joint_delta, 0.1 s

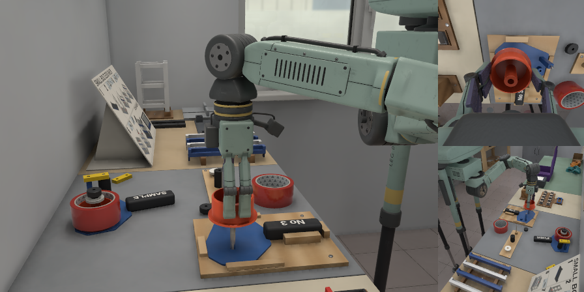R joints -82 103 73 124 -110 -96 -45, 582 114 113, 0 0 -100, 0 -100 0, 73. Torso joints 617. Base. Camera 690 731 406, -13 -95 -30, -99 14 -1

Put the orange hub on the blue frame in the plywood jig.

R500495507504507504498491 B500500500
